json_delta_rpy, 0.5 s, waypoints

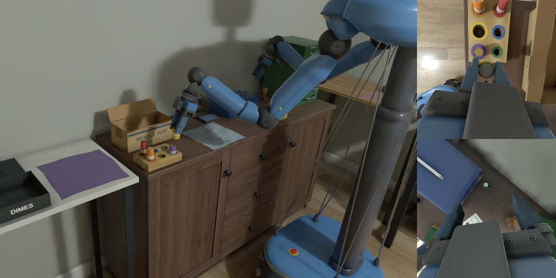R 716 -167 965, 29 32 -90, 74 -67 0, 94. L 457 621 926, 6 38 -92, 99 -14 0, 30. Base. Camera -543 1422 1511, 64 -63 -44, -67 -73 7

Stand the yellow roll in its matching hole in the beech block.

{"right": {"position": {"x": 0.0, "y": -0.1, "z": 0.0}}, "left": {"position": {"x": -17.5, "y": 78.1, "z": 15.7}, "rotation": {"roll": 0.2, "pitch": 0.0, "yaw": -1.9}, "grip": 0.00}, "base": {"forward": -0.2, "left": 0.1, "turn_left": 0.0}}
